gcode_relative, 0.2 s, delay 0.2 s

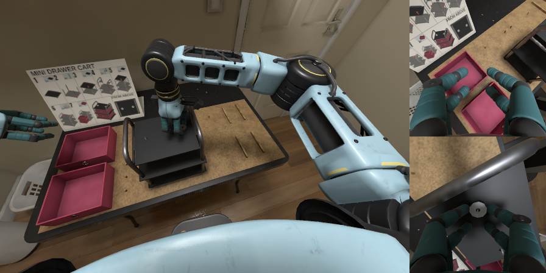R 437 23 229, 0 0 -100, -94 34 0, 27, tips 18 -21 132, 19 22 131, -19 19 130, -19 -19 131. L 469 409 278, 47 -33 -82, -58 -82 0, 30, tips 19 22 131, 19 -24 131, -19 -23 131, -19 22 131. Base. Camera 124 -12 596, 56 -11 -82, -19 -98 0

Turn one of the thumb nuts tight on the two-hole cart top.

T1 G91 G1 X-7.0 Y-3.7 Z0.0 A0.0 B0.0 C23.4 S33.7
T1 M100 (thumb) 0.0 0.4 -1.0
T1 M100 (index) 0.0 -1.0 -1.0
T2 G91 G1 X0.0 Y0.0 Z0.0 A0.0 B0.0 C0.0 S29.7
